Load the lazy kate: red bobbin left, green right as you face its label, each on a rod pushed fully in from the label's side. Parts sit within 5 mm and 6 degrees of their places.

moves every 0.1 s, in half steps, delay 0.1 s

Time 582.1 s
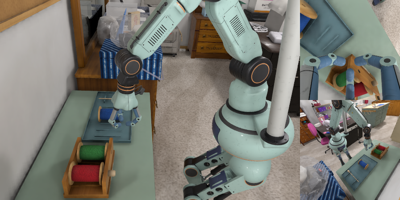C531 R481633431491600500534503406022t500481633i517509633m484510633e548514451

R483502607500512496500
R482502606500512496500
R482502606501512496500
R483504609501512498500
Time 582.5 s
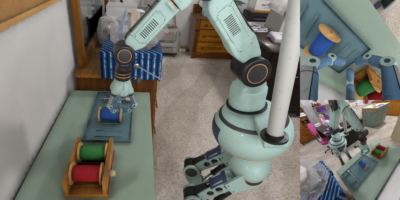C531 R477634454494600500526501403022t500481633i517509633m484510633e546514460

R483504607501514498500
R483504609501514496500
R481502608501512496500
R482502606501512496500
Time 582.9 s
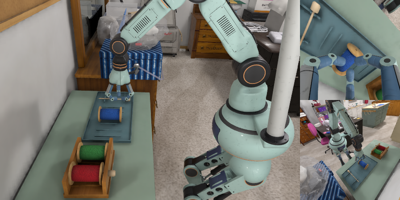C531 R473634478497600500516501401022t500481633i517509633m484510633e543517469

R484504605501512498500
R484506605501512498500
R482510600501512498500
R484518588501510498500
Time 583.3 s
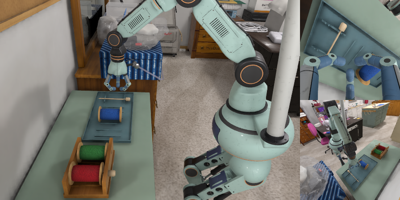C531 R469635501499600500507500400022t500481633i517509633m484510633e539522479

R491528559501506498500
R497534525
R500524506
hold
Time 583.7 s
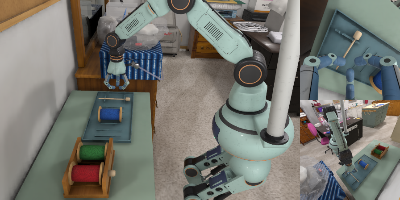C531 R468641512500600500503500400022t500481633i517509633m484510633e534529486

hold
hold
R501524498
R499550497500502500500
R498564499
